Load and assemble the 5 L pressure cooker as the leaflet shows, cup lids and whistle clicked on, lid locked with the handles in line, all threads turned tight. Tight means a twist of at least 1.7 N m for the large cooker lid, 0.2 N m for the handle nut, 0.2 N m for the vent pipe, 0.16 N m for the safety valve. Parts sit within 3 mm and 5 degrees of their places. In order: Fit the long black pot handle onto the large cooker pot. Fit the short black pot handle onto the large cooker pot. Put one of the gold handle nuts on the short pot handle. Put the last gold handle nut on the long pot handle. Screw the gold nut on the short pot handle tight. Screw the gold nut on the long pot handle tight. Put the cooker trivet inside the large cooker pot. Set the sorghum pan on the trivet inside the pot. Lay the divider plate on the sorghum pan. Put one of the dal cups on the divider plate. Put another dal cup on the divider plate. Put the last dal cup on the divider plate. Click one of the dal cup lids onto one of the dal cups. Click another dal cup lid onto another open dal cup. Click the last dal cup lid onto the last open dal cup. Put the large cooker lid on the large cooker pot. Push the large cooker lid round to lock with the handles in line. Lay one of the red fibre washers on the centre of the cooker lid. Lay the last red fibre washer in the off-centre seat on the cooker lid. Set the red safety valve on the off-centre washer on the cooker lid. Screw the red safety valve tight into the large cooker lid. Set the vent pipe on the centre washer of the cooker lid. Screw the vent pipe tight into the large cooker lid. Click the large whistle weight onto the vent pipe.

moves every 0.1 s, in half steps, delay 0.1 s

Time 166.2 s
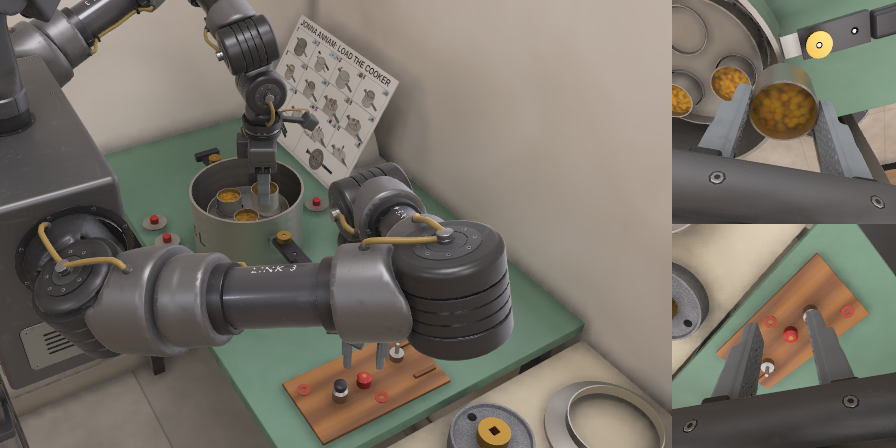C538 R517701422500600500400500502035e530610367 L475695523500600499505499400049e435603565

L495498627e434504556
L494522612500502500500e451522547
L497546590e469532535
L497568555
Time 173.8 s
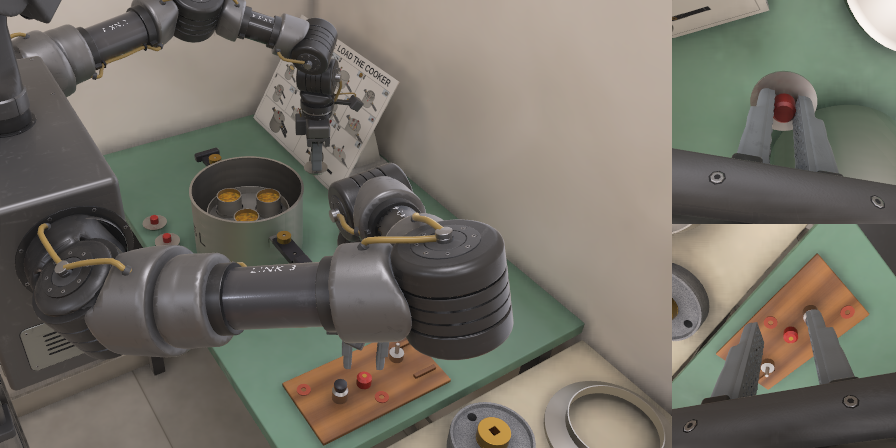C538 R517701422500600500400500502035e530610367 L498716576500600500508500400016e440625568

L438422429498504500500
L423456413500504500500e442444528
L417484404e453456520
L420512408498502502500e468480515
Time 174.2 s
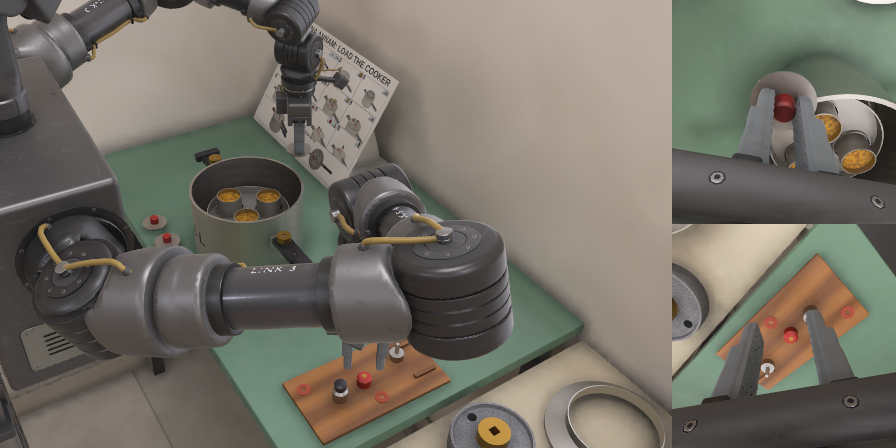C538 R517701422500600500400500502035e530610367 L485700561501600501505501400016e427610574

L434528422498502502500
L459536450
L482536479498502500500
L495524497
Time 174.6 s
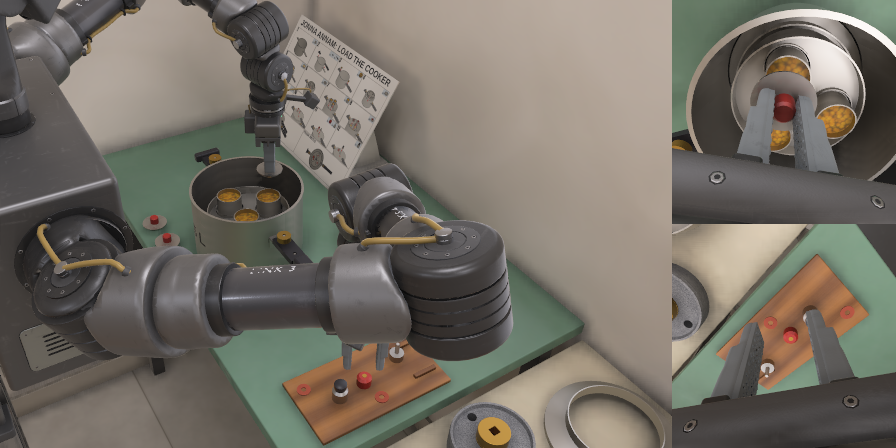C538 R517701422500600500400500502035e530610367 L475704549500600501504501400016e425611576

L500510500
hold
hold
hold
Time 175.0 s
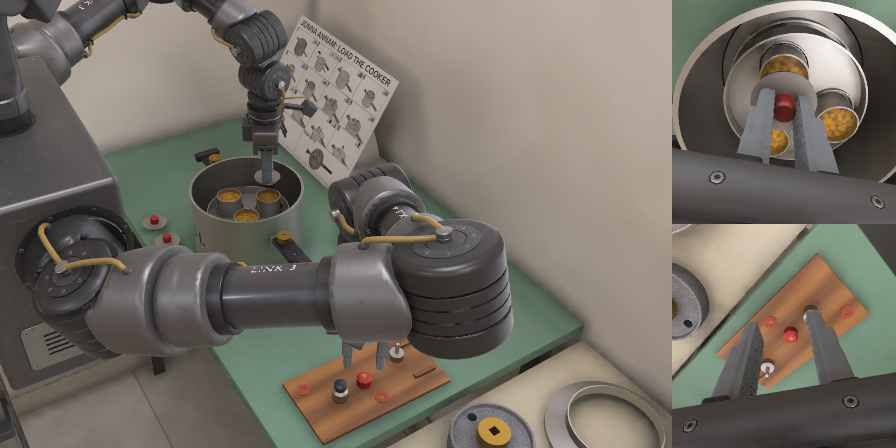C538 R517701422500600500400500502035e530610367 L474707548500600500503500400016e426613576

L500510500
L500522500
L500536500
L502542500
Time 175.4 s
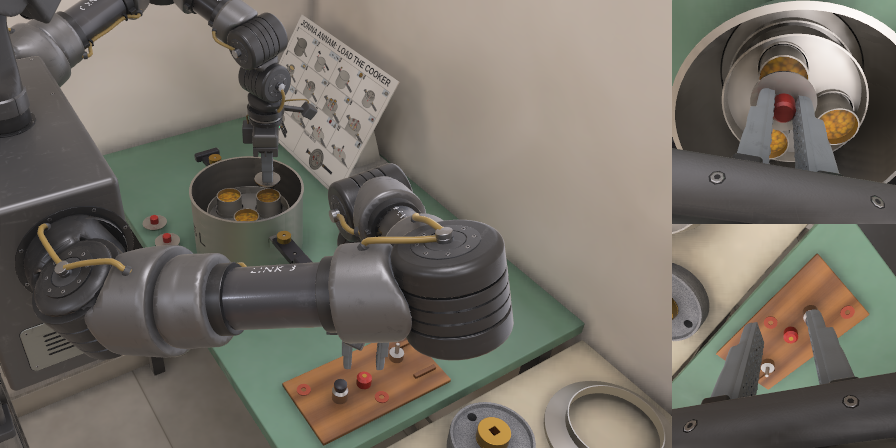C538 R517701422500600500400500502035e530610367 L474709548500600500503500400016e426614577

L502538500
L500528500
L500518500
L500514500
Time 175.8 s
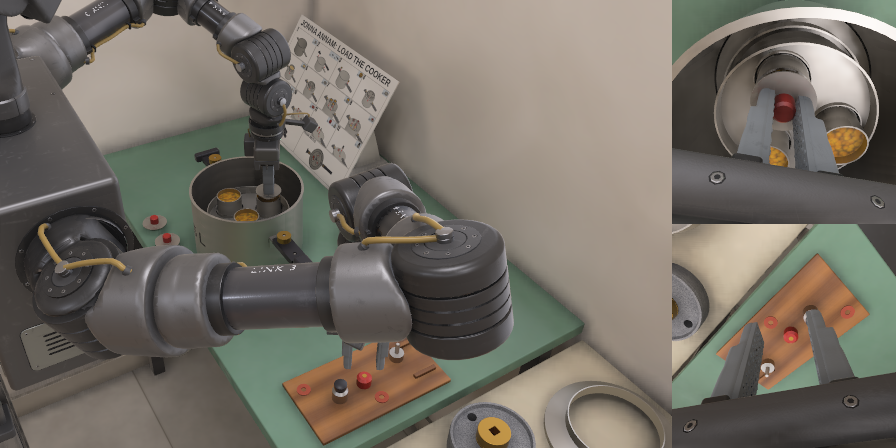C538 R517701422500600500400500502035e530610367 L475716548500600500503500400016e428619577

L500508500
hold
hold
hold
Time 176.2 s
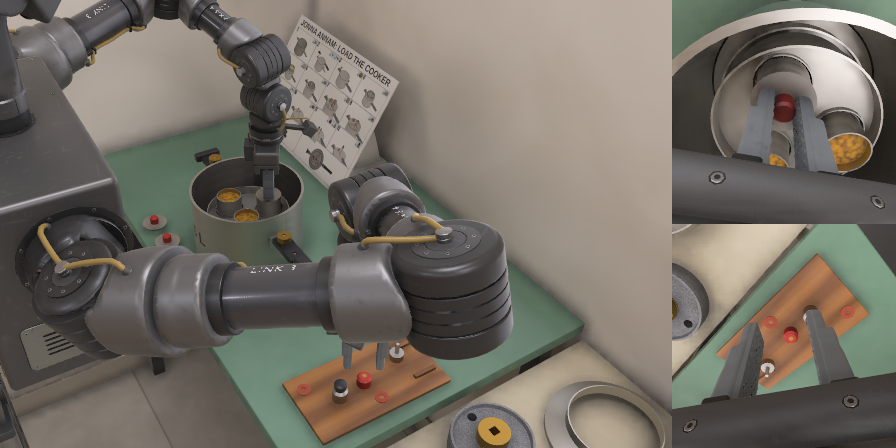C538 R517701422500600500400500502035e530610367 L475718548500600500503500400016e428621577

L500506500
L500512500
L500518500
L500522500500500502500
hold
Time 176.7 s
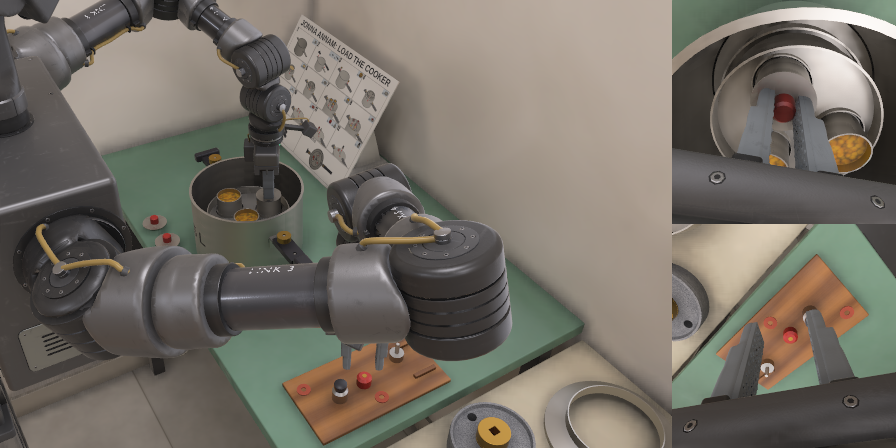C538 R517701422500600500400500502035e530610367 L475718548501600500503500400016e428621577

L500522500
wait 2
L500516500
L500510500
L500506500
